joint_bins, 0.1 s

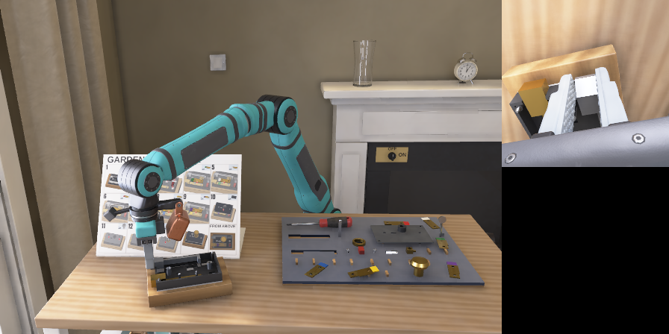R joints 34 27 73 1 79 -142, 775 -486 72, 2 0 -100, -95 -30 -2, 21. Camera 1788 -126 681, -94 -9 -33, -8 100 -3

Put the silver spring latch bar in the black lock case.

128 128 129 128 127 128 0
